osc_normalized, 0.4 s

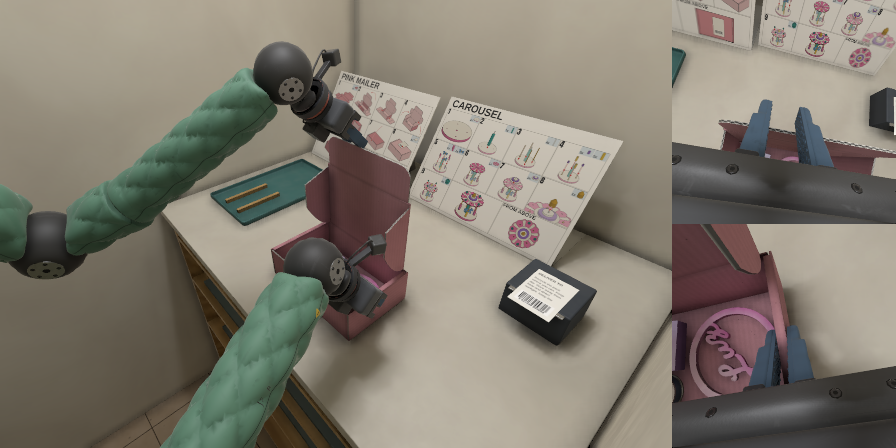R 770 -26 64, 64 5 -77, 7 -100 0, 9. L 861 145 300, 70 5 -71, 7 -100 0, 26. Base. Camera 429 -380 589, 48 66 -58, 80 -60 -3

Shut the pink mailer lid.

[-0.005, 0.001, 0.004, 0.000, 0.000, 0.000, 0.99, -0.492, -0.032, -0.139, -0.004, -0.013, 0.000, 0.53, 0.000, 0.000, 0.000]
